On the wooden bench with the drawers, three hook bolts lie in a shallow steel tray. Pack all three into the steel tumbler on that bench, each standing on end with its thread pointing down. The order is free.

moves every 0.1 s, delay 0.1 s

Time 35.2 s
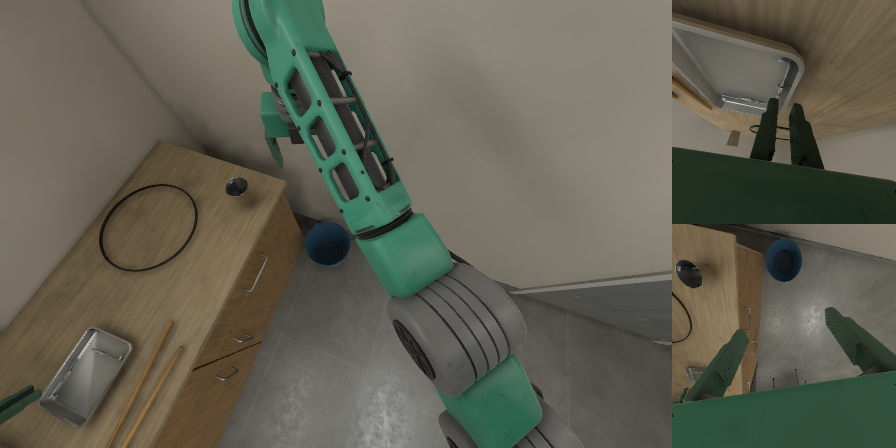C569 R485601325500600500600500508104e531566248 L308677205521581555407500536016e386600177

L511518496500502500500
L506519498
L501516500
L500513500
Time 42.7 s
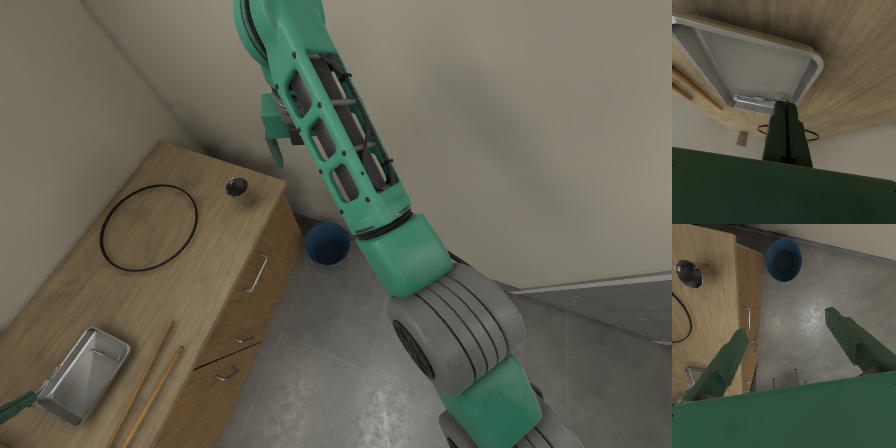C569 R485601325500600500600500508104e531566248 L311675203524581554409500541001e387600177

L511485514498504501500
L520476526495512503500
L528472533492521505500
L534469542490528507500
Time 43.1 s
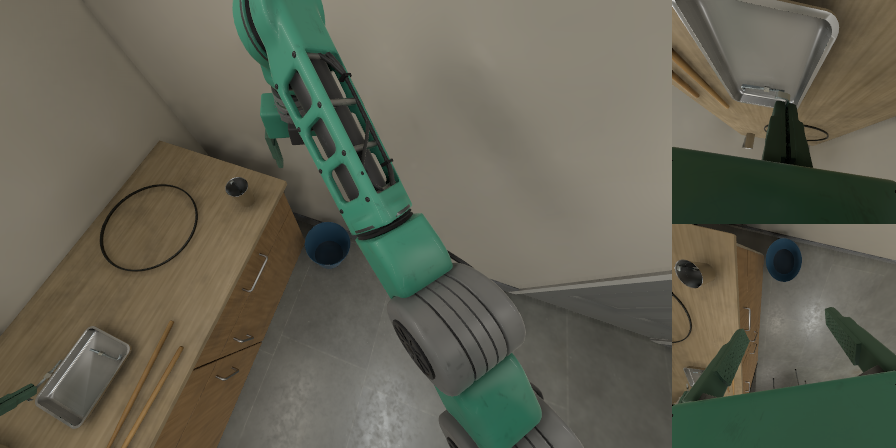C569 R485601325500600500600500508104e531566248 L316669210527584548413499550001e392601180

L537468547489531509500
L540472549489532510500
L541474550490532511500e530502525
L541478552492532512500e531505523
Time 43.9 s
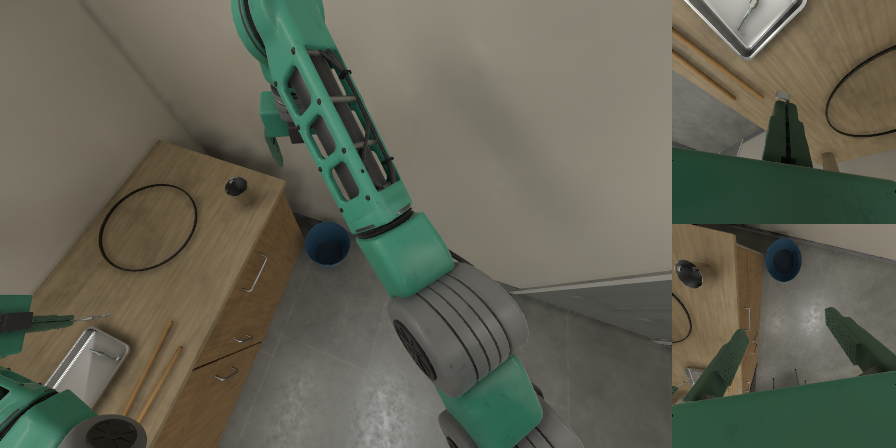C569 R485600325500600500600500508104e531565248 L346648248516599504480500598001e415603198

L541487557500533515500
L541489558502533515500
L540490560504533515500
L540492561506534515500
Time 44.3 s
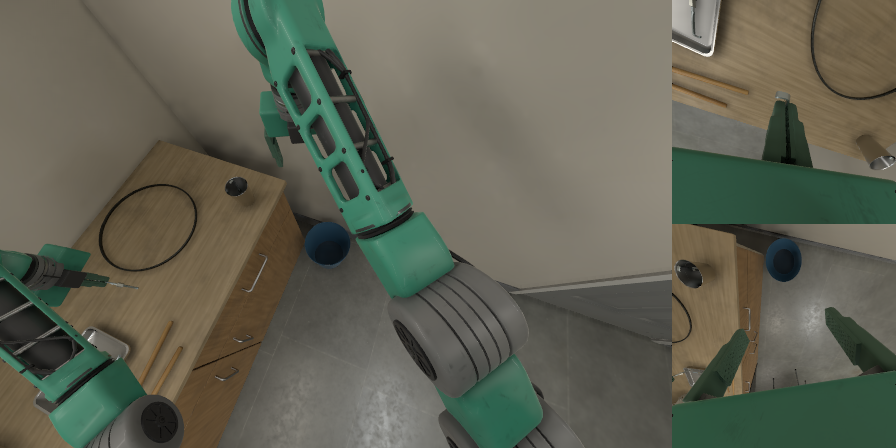C569 R485600326500600500600500508104e531565248 L362644270496600501524500597001e425607203

L541493562507534515500
L542494564510535514500
L542494566511535513500
L542496567513535512500
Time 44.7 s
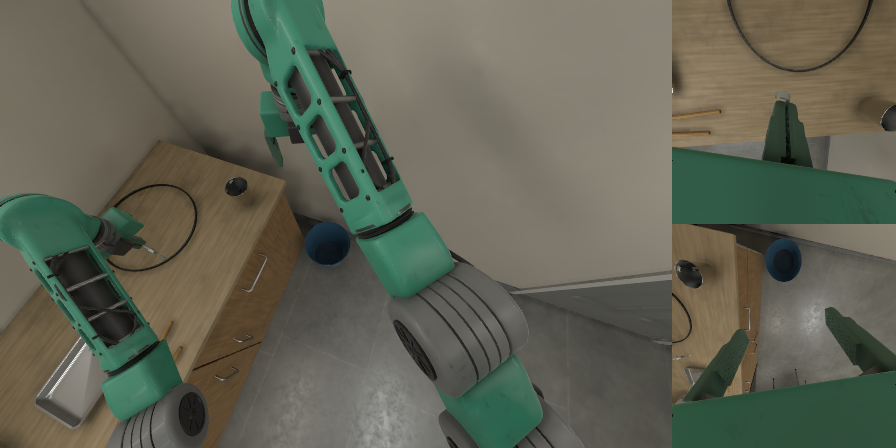C569 R485600326500600500600500508104e531565248 L377641294480597517565500576001e432613206

L544497568515535511500
L544499568516535508500
L545500569517536506500
L544501569518536504500
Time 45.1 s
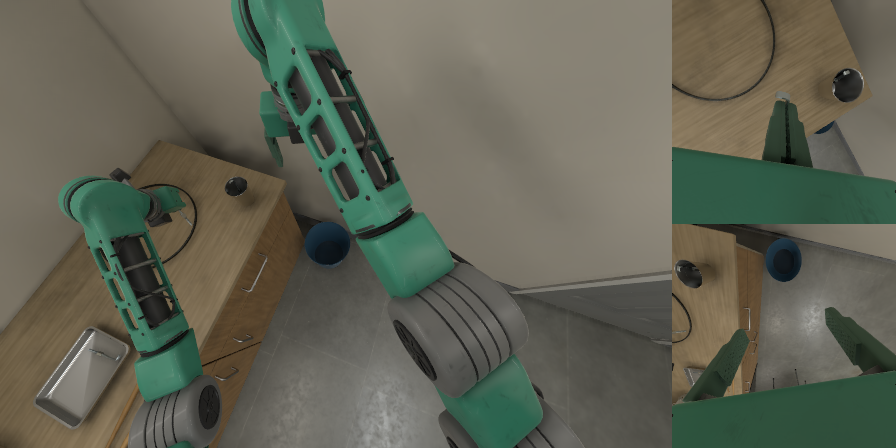C569 R485600325500600500600500508104e531565248 L394640320482588543592500538001e436617209

L545503569518535503500
L541505562515527501500
L536505554511519500500
L526505540506510499500
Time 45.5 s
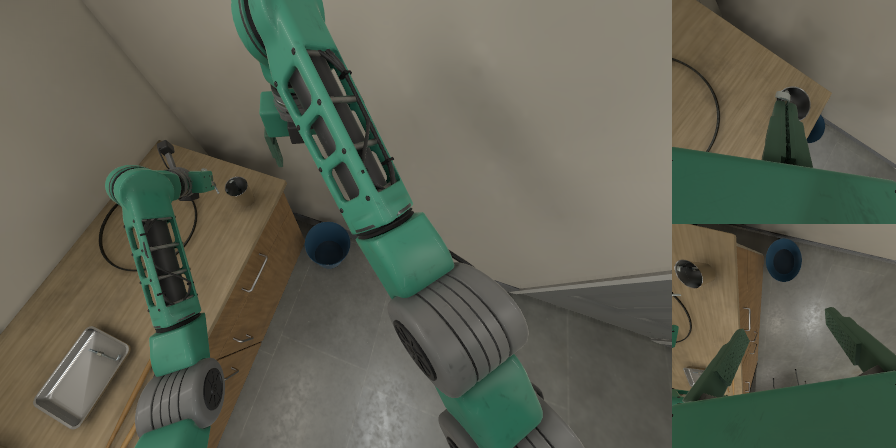C569 R485600325500600500600500508104e531565248 L411641345501577564600500497001e436617216

L517504526503504499500
L508503513
hold
hold
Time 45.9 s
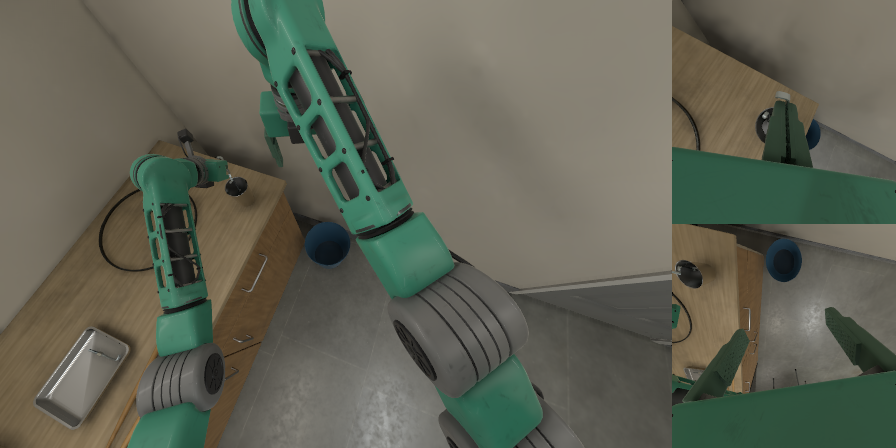C569 R485600326500600500600500508104e531565248 L418643355506574567600500491001e436615222

hold
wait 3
L500509500
L501519499
L501533499
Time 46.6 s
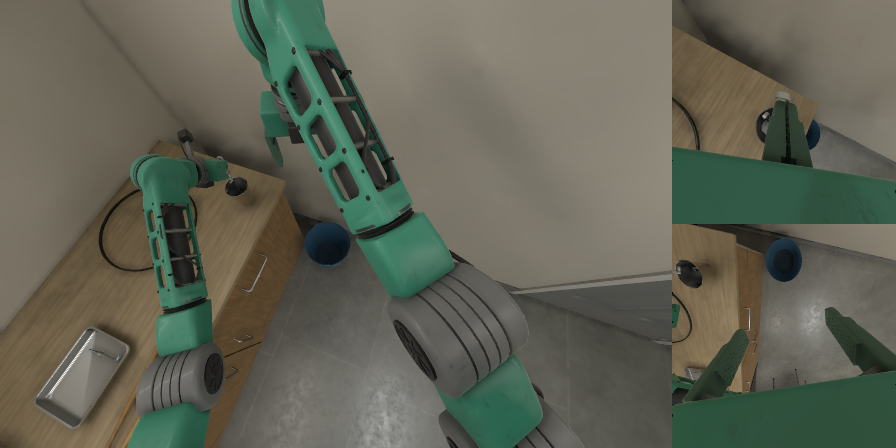C569 R485600325500600500600500508104e531565248 L417643355506574567600500492001e436615222

L501541499
L500545500
L500543500
L500535500
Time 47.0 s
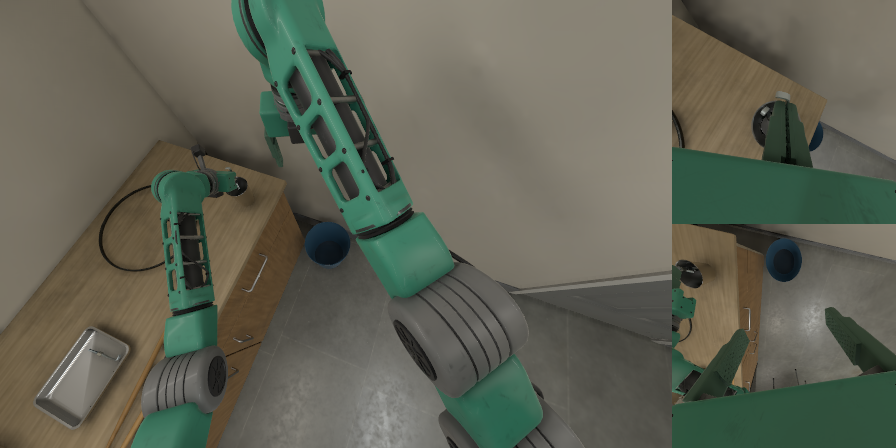C569 R485600325500600500600500508104e531565248 L418656355506574567600500491001e436618221

L500526499
L500517500
L500514500
L500509500
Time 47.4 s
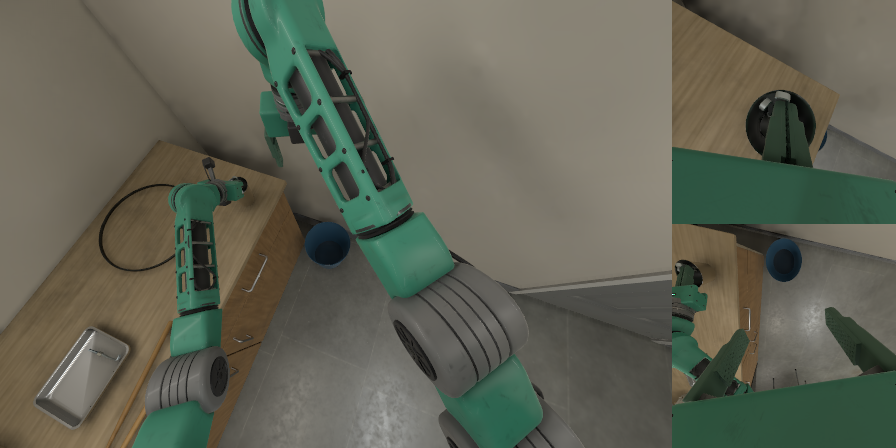C569 R485600325500600500600500508104e531565248 L418668355506574567600500491001e436619220

L500505500
L500502500
L500501500500500500510
L500500500500500500507
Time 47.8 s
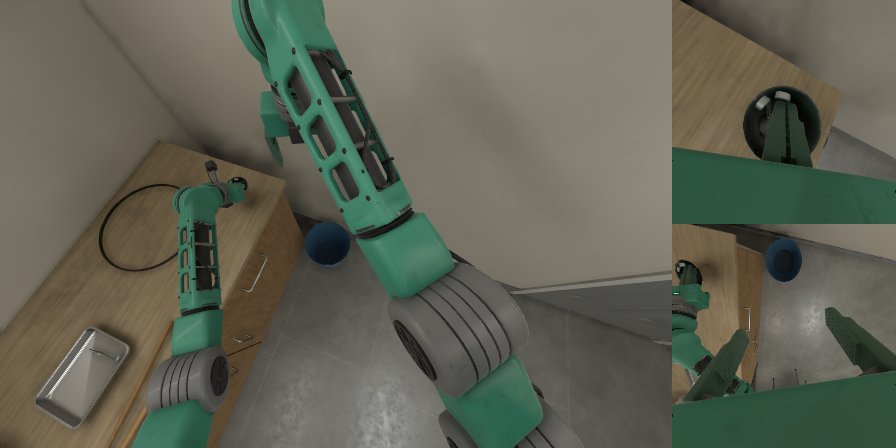C569 R485600325500600500600500508104e531565248 L418672355506574567600500492001e436619221

hold
hold
hold
hold
hold
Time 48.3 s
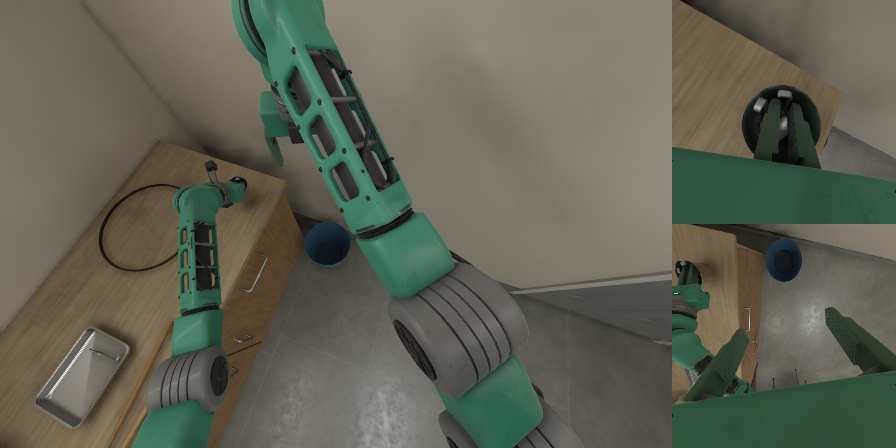C569 R485600325500600500600500508104e531565248 L418672355506574567600500492013e436619221

hold
L499493494
L499484489
L498473486
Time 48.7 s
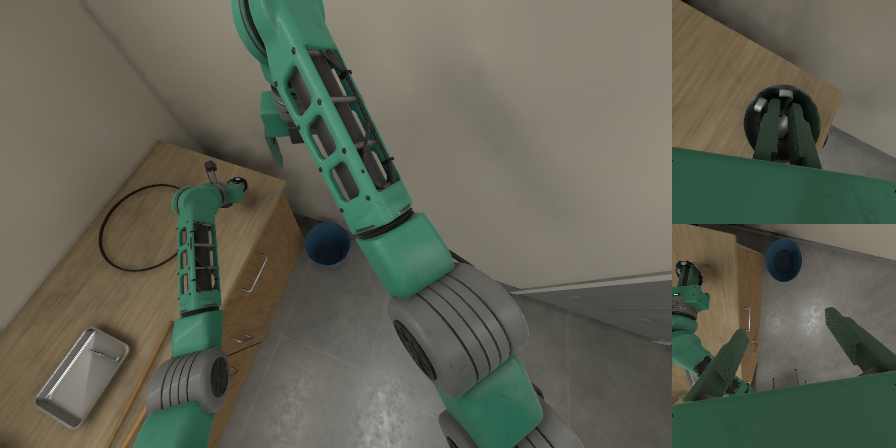C569 R485600326500600500600500508104e531565248 L418671354506574567600500492013e437620220

L497468485499501500500
L489465475496506501500
L480468461492511501503
L470474446487518502500
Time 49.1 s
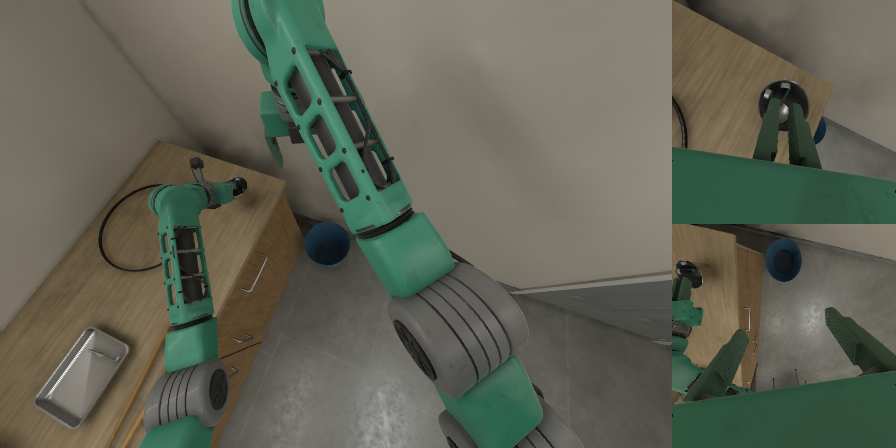C569 R485600326500600500600500508104e531565248 L415658345508576564599500487013e437620215

L465480439484523504500
L462485435482526506500
L461489433482527507500
L460494431482527509500
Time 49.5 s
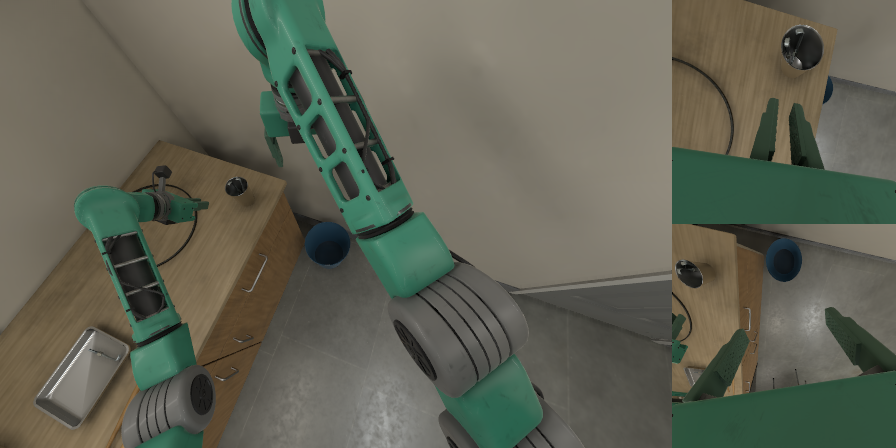C569 R485600326500600500600500508104e531565248 L402651322519588544591501459016e432617212

L458496430483527510500
L458499431484527512500
L457501431485527513500
L457505431485528515500
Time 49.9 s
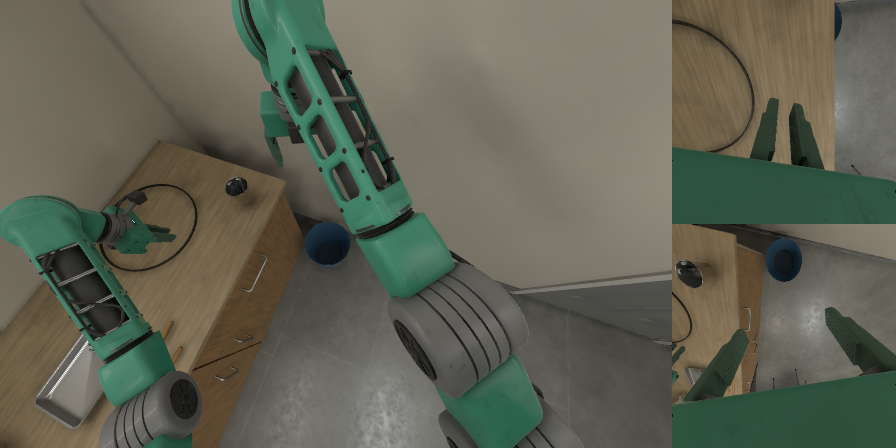C569 R485600326500600500600500508104e531565248 L386649296517597518571501430016e427614210

L456507431487528516500
L456510432489528517500
L457512432490527518500
L458515434492527519500
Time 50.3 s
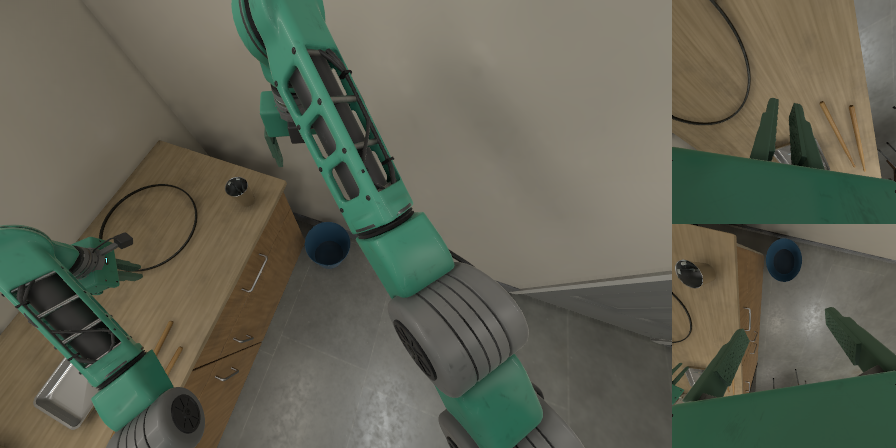C569 R485600326500600500600500508104e531565248 L370652270499600501541501409016e428617203

L459517436494527519500
L460521438496527519500
L460524438497528520500
L463527442499527520500
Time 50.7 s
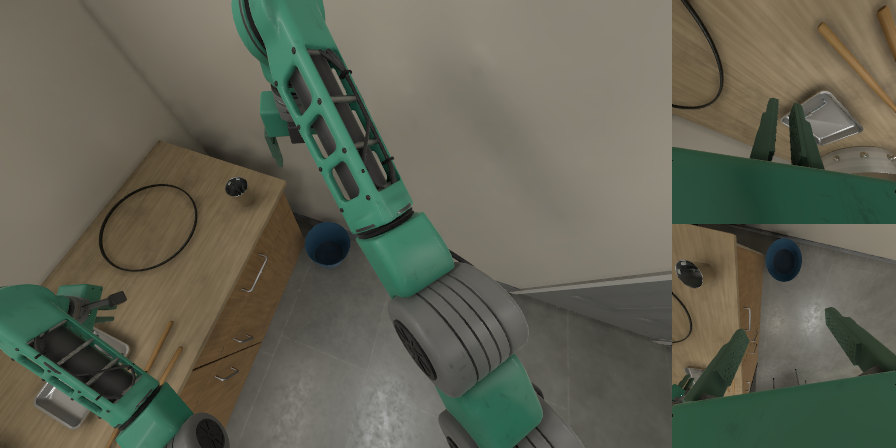C569 R485600326500600500600500508104e531565248 L354659246474597499507501400016e437627190

L465530445501526520500
L468532451502522517500
L474532458502516514500
L480526470501509508500
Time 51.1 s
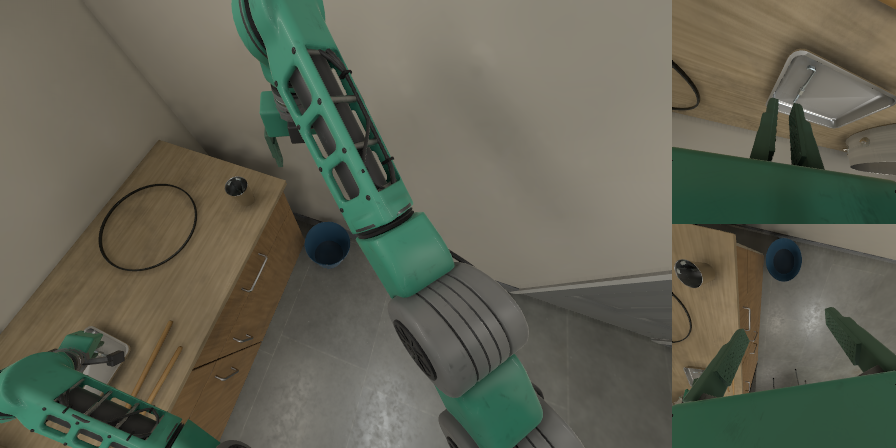C569 R485600325500600500600500508104e531565248 L342670226455588512475500403016e453631178

L488520480500504504500
L493511490
hold
hold
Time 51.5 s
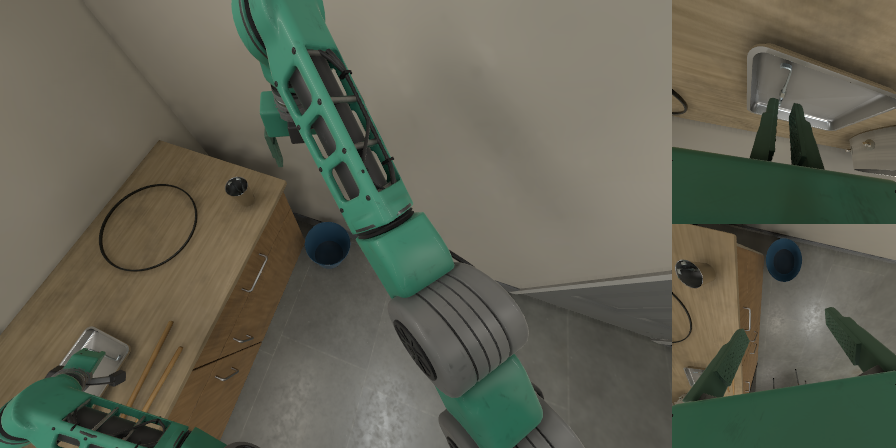C569 R485600325500600500600500508104e531565248 L337677219451586515469500405016e457632178

hold
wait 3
L498509501
L496517502500499500500
L497522502
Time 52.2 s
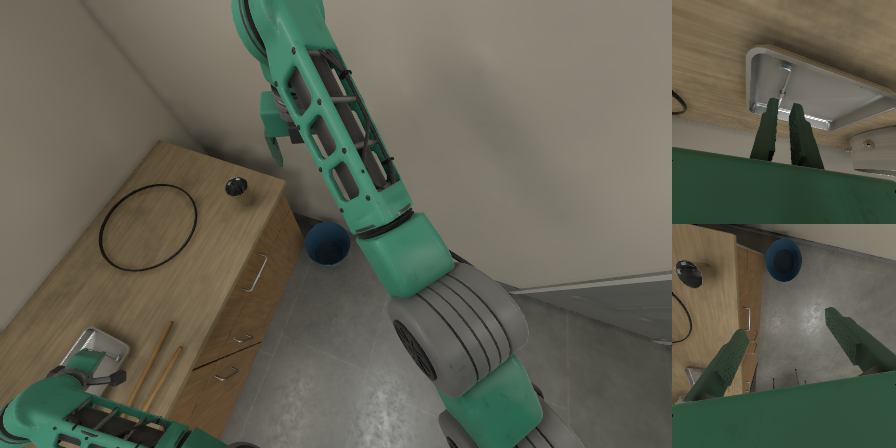C569 R485600325500600500600500508104e531565248 L337678219451586515470499405016e457632178

L499519502
L500517500
L500514500
L500509500
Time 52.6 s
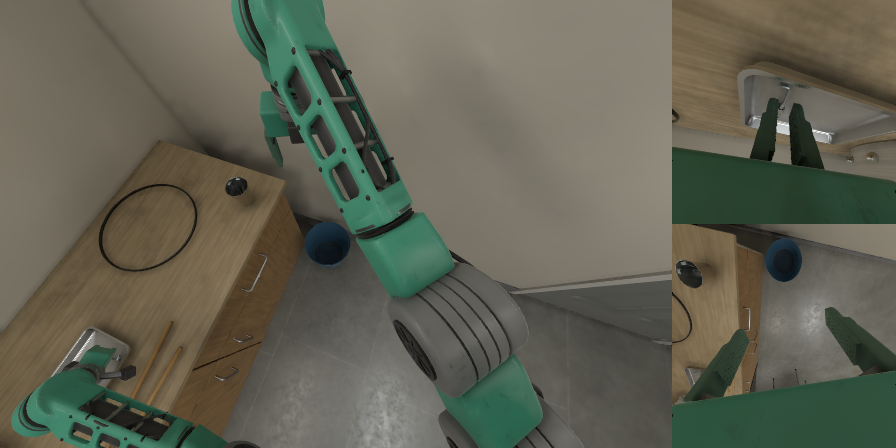C569 R485600325500600500600500508104e531565248 L336686220451586515470499405016e456632178

L500506500
hold
hold
hold
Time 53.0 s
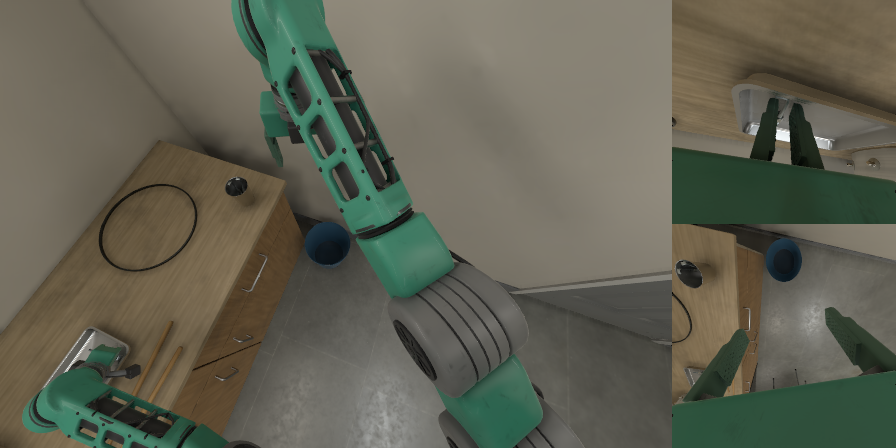C569 R485600325500600500600500508104e531565248 L336688219451586515470499405016e457632178

L500500500500500500484
hold
hold
hold
hold
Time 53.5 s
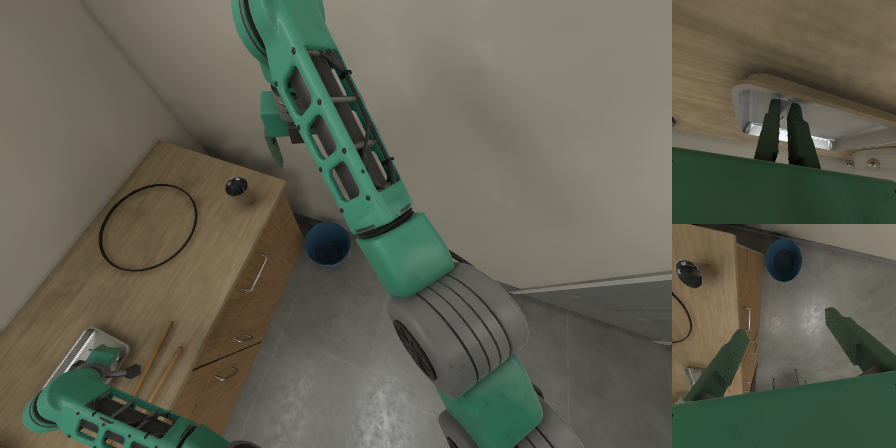C569 R485600325500600500600500508104e531565248 L336688219451586515470499405008e457632178

hold
hold
hold
hold
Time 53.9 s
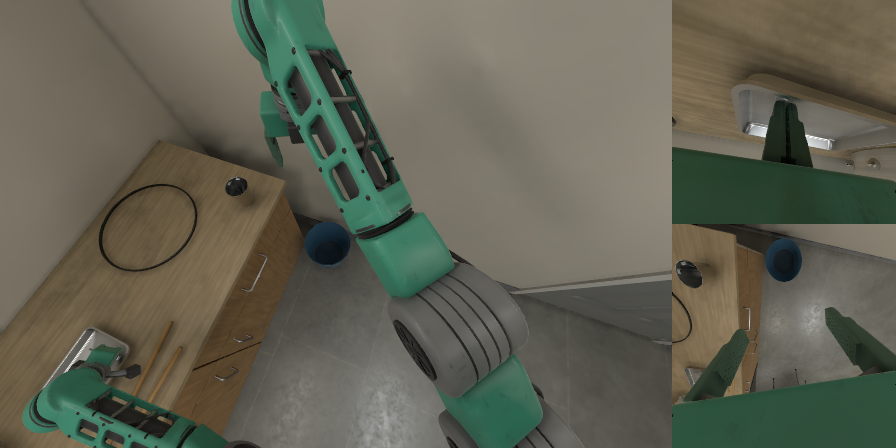C569 R485600325500600500600500508104e531565248 L336688219451586515470499405002e457632178

hold
L500495500
L500488500
L500479500
L500472500
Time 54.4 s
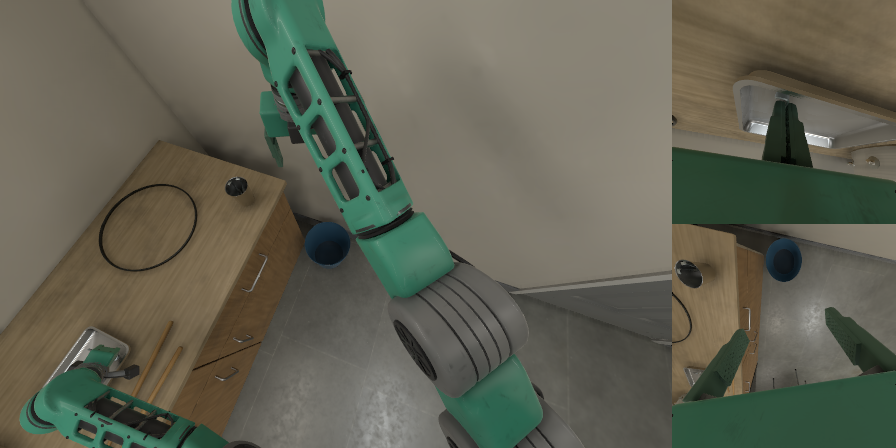C569 R485600325500600500600500508104e531565248 L336687219451586515470499405001e457632178

L499471501
L499475500
L500485500
hold
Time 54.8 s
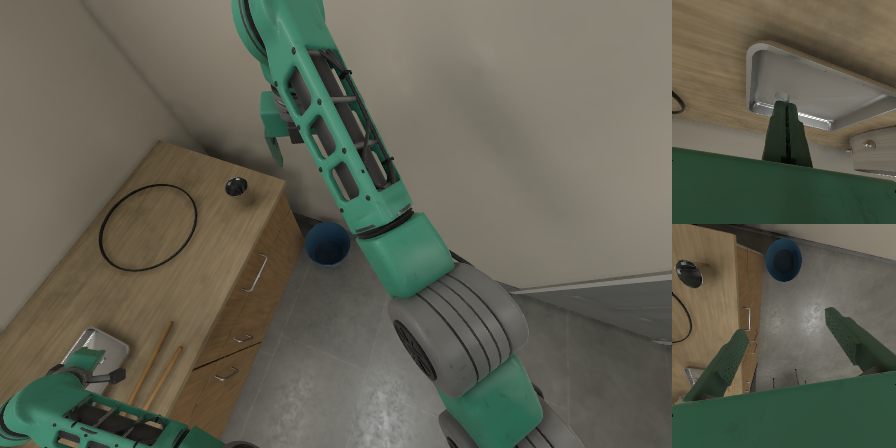C569 R485600325500600500600500508104e531565248 L336676220451586515470499405001e456632178

L500498500
hold
hold
hold
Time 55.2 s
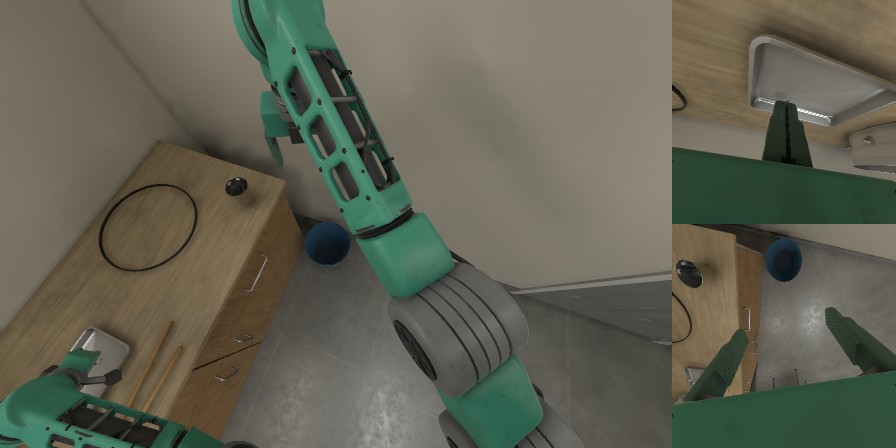C569 R485600325500600500600500508104e531565248 L336674219451586515470499404001e456632178

L504492506
L509484514
L515473526
L521467535
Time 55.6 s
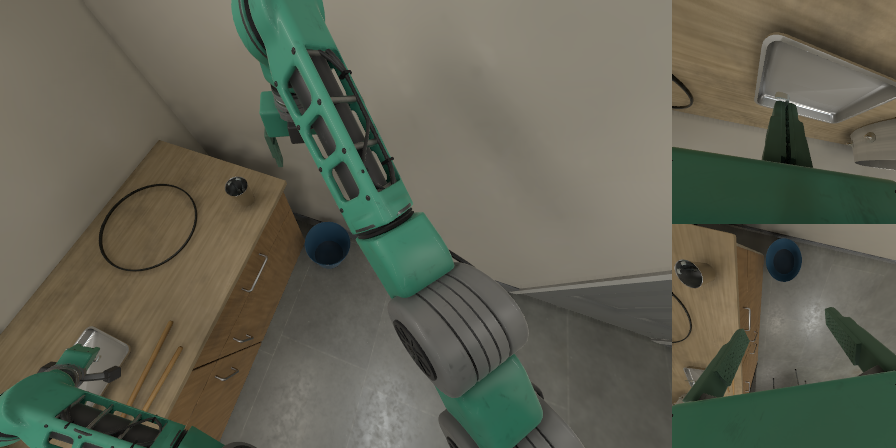C569 R485600325500600500600500508104e531565248 L338671222450586515470499404001e456631178

L526462545
L531463551
L534466555
L535469557500499499500
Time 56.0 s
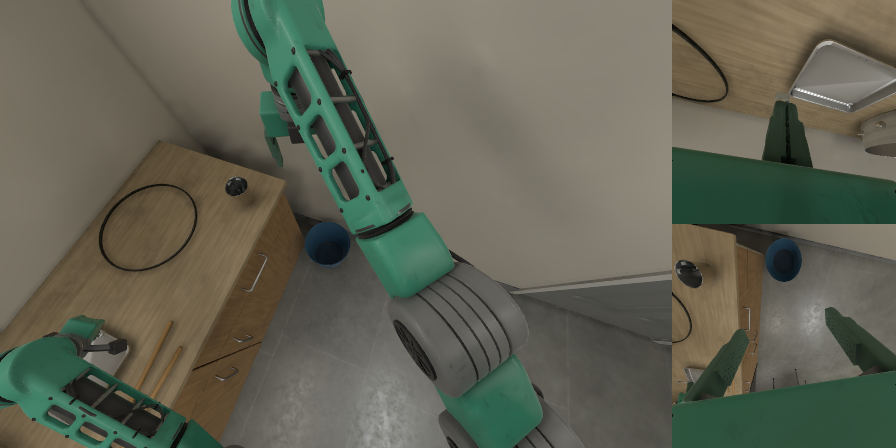C569 R485600325500600500600500508104e531565248 L347658237450586515470499404001e453630177

L536475558499495493500
L537479559497490486500
L539481561496485479500
L540483562496482475500
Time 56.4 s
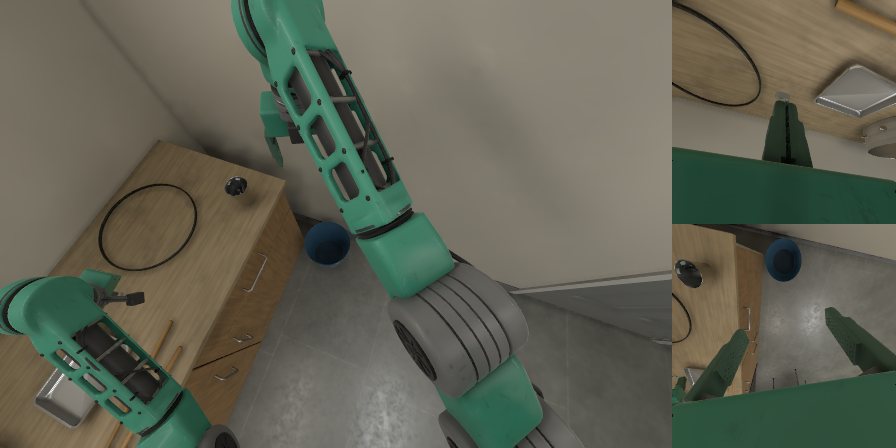C569 R485600325500600500600500508104e531565248 L363647262459591509479500402001e443629185

L541485562498481473500
L542488563499481472500
L544490565501480471500
L545491566503480471500
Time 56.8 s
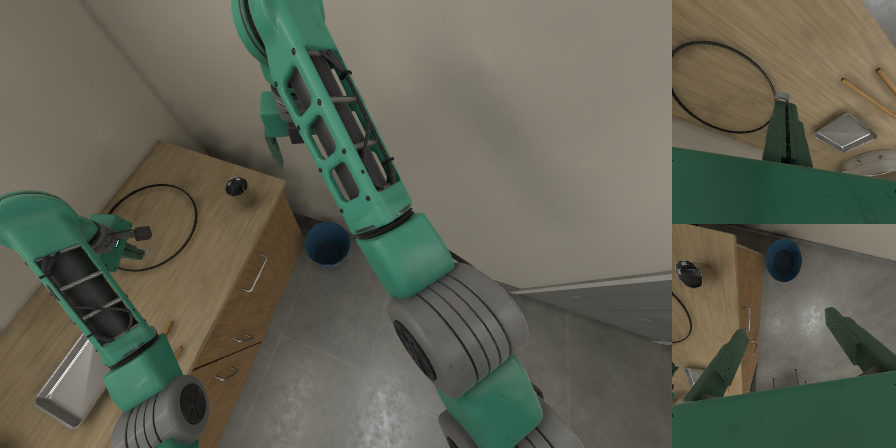C569 R485600325500600500600500508104e531565248 L379642286491600499504500400001e430616208

L546493567505480472500
L547495567507479472500
L546497567509479473500
L546498569511479474500
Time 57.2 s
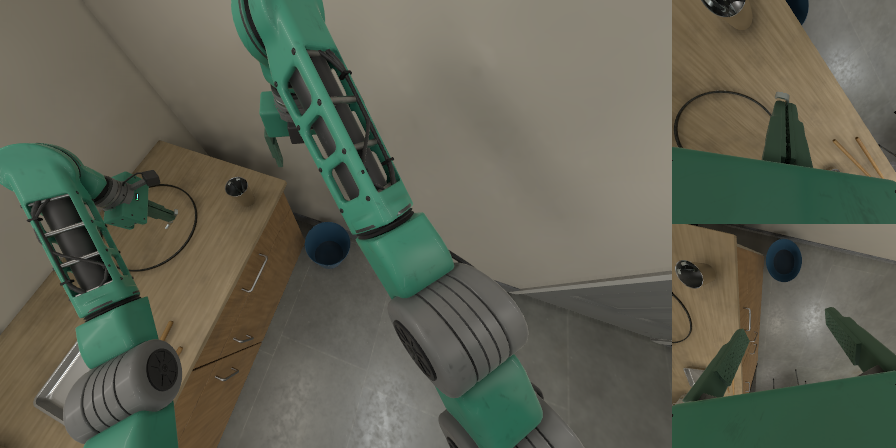C569 R485600326500600500600500508104e531565248 L396640311527596508530499405001e423601224

L545501569513480475500
L544502568514480476500
L540505563514481478500
L533505555513483482500
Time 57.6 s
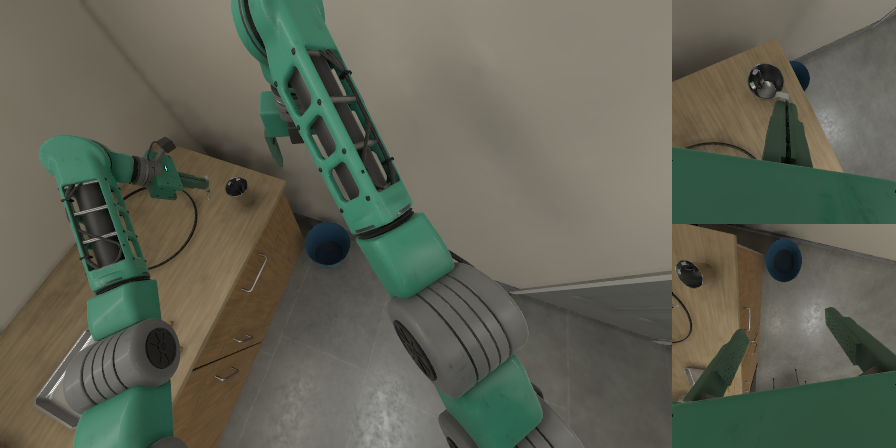C569 R485600326500600500600500508104e531565248 L414640337551580531553499415001e422599232

L524505541510489488500
L516505529506494494500
L508503516503497498500
hold
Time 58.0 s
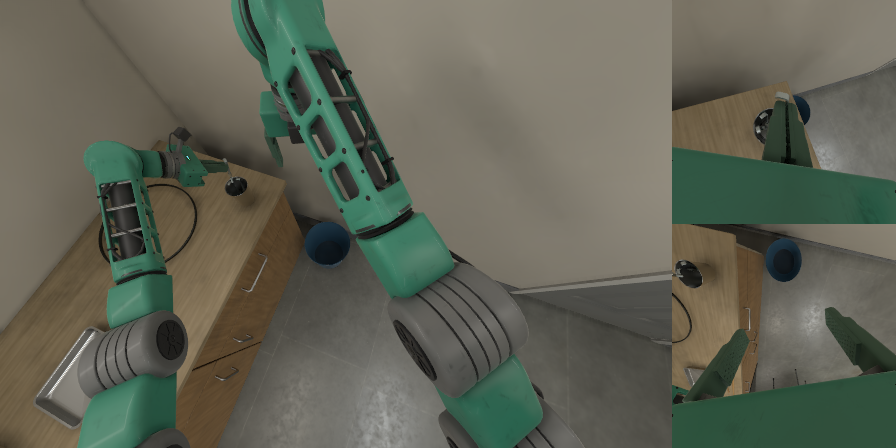C569 R485600325500600500600500508104e531565248 L422642351556569546563500423001e423601235

hold
hold
hold
hold
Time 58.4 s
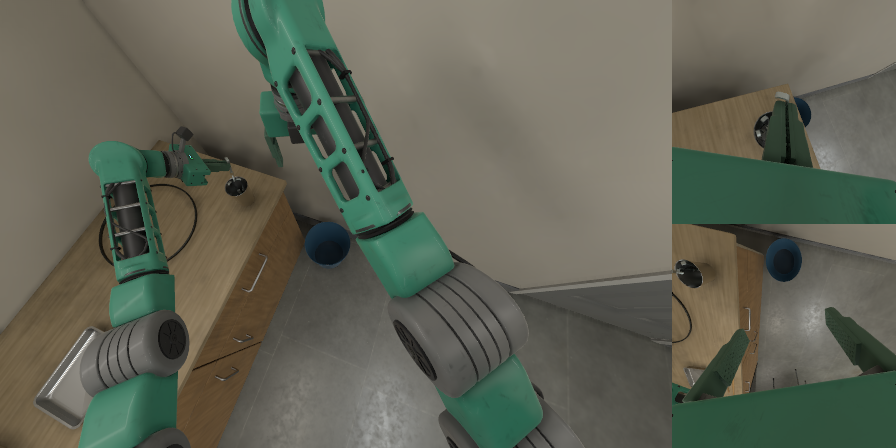C569 R485600325500600500600500508104e531565248 L423642353556568547564500423001e424601235

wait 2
L500508501
L501519502
L502533501
L501540500
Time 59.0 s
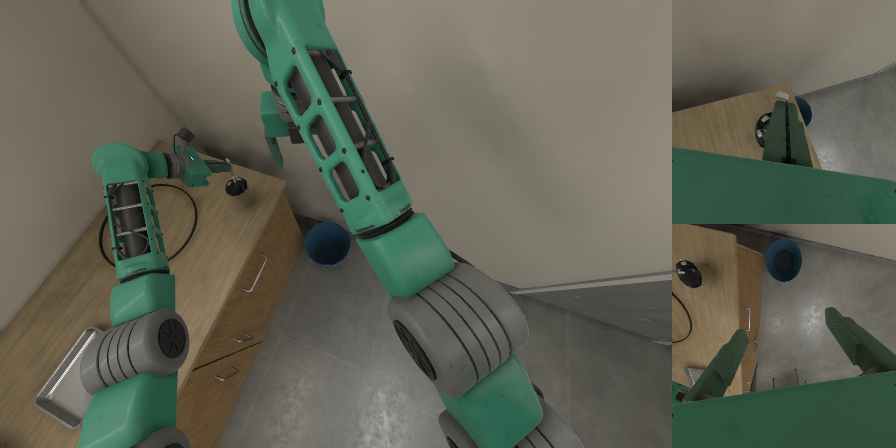C569 R485600325500600500600500508104e531565248 L423645353556568547564500423001e424601236

L500544499
L499542500
L500535500
L500526501
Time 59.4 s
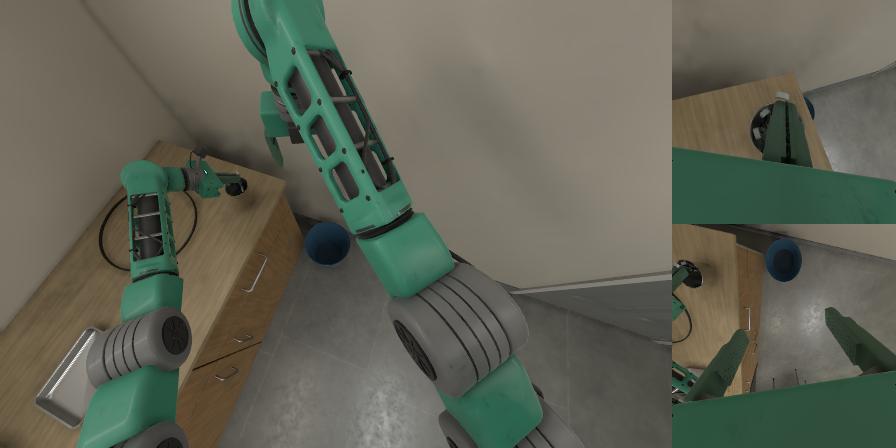C569 R485600325500600500600500508104e531565248 L423661353556568547564500423001e423603237

L500518500
L499514500
L499509500
L500506500
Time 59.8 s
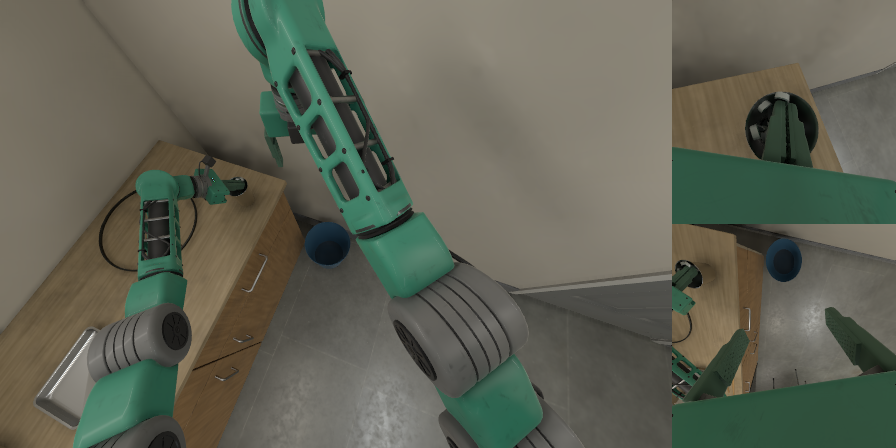C569 R485600325500600500600500508104e531565248 L423670353556568547564500423001e423603238

hold
L500501500500500500510
L500500500500500500507
hold
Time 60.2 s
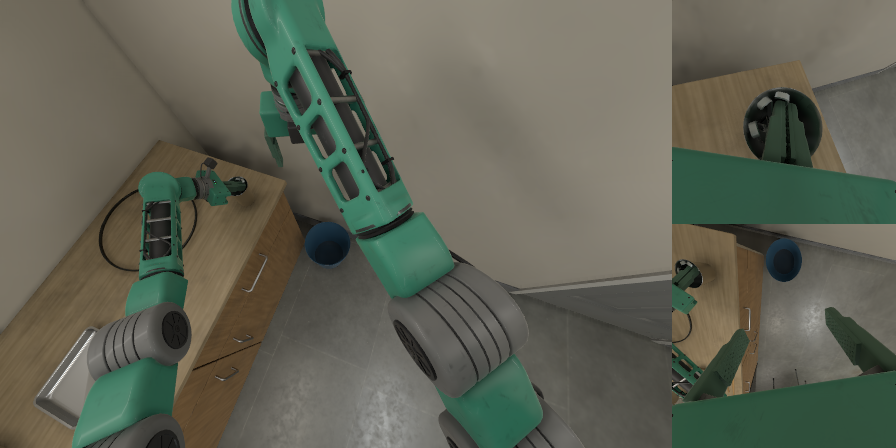C569 R485600325500600500600500508104e531565248 L423671353556568547564500424001e423603239

hold
hold
hold
hold
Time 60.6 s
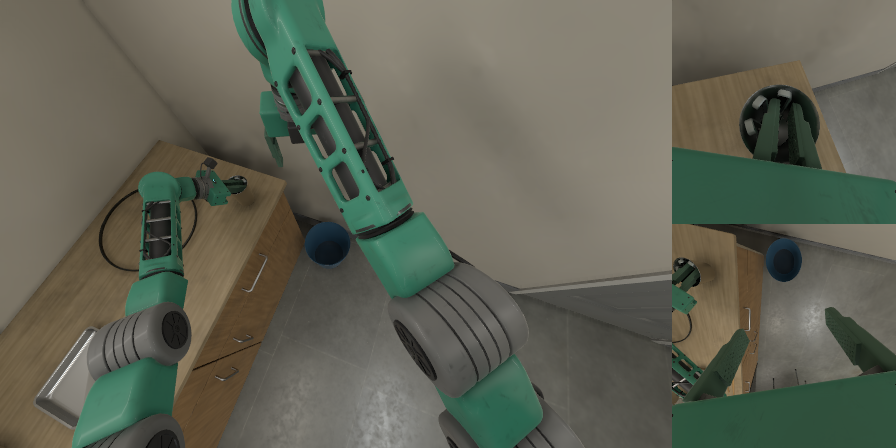C569 R485600325500600500600500508104e531565248 L423671353556568547564500424013e423603239

hold
L495492496
L490482492
L485467489
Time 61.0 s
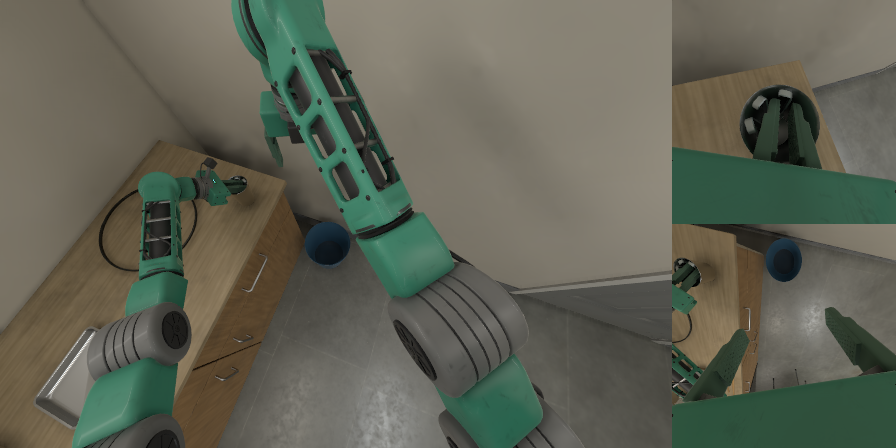C569 R485600326500600500600500508104e531565248 L423671353556568547564500423013e422604238

L486457488
L486448489
L486447488500501500540
L486448488500501499540
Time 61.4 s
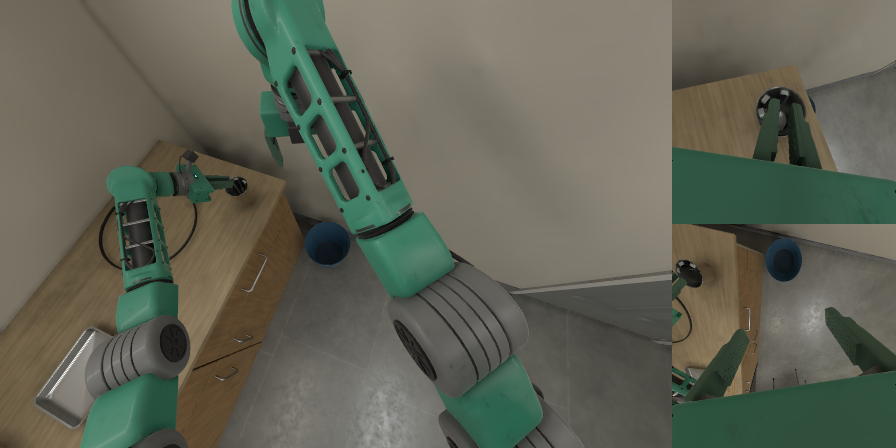C569 R485600325500600500600500508104e531565248 L417655348555568547565500424013e422605233

L487451489500500499540
L490460491500500500540e495494497
L494472494499500500540e497496499
L497486497499501500540e497497500
